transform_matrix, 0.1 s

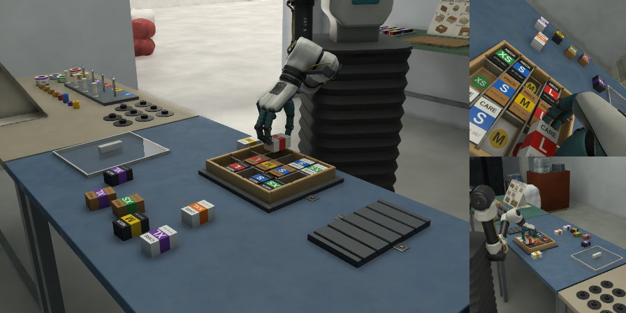R 438 -323 83, 0 0 -100, 57 -82 0, 55, tips 16 10 124, 24 81 125, 6 80 125, -10 43 56, -22 42 51. Base. Camera 1587 -488 499, -93 4 -38, 5 100 -2
matrix: 0.820 0.572 0.000 0.438 0.572 -0.820 -0.001 -0.323 0.000 0.000 -1.000 0.083; gripper: 0.055; thumb: 0.016 0.010 0.124; index: 0.024 0.081 0.125; middle: 0.006 0.080 0.125; ring: -0.010 0.043 0.056; little: -0.022 0.042 0.051
base: 0.000 0.000 0.000

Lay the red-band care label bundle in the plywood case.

matrix: 0.821 0.572 0.000 0.438 0.572 -0.821 -0.001 -0.322 -0.001 0.001 -1.000 0.081; gripper: 0.040; thumb: 0.016 0.025 0.123; index: 0.023 0.074 0.125; middle: 0.006 0.072 0.123; ring: -0.011 0.043 0.055; little: -0.021 0.042 0.051
base: 0.000 0.000 0.001
